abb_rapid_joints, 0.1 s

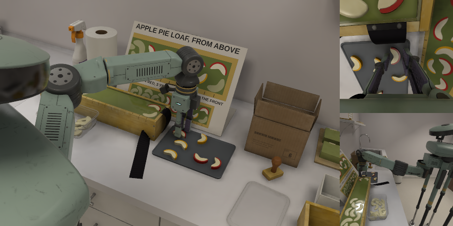R joints -57 108 90 83 71 92 -131, 780 135 27, 0 0 -100, 97 25 0, 32. Torso joints 618. Base. Camera 48 -428 723, 63 53 -57, 68 -73 8
MoveAbsJ [-56.7,108.4,90.5,82.9,71.4,91.7,-130.9], vmax, fine, tool0;
g_MoveTo 32.5;
Set_torso [618.4];
Set_base [0.0,0.0,0.0];

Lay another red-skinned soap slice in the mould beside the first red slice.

g_MoveTo 15.5;
Set_base [-0.1,-0.1,0.0];
